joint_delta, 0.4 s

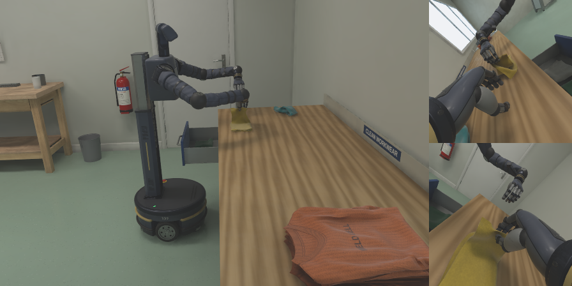R joints 63 43 -71 86 127 -57 -71, 530 -83 904, -1 41 -91, -2 91 41, 2, tips 16 43 121, 21 61 125, 4 60 125, -13 56 121, -28 58 109. L joints 56 52 -53 92 115 -70 -61, 516 174 938, 0 -27 -96, -3 96 -27, 45, tips 15 -17 124, 21 -77 125, 4 -77 125, -12 -78 121, -27 -80 109. Torso joints 664. Base. Camera 479 -2319 1490, -5 94 -34, 100 4 -4

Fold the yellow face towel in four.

R426526579454602444384498t500506498i499491497m500496498r500500500l500500500 L505479493509481514524499t500500500i500500500m500500500r500500500l500500500 B500500500
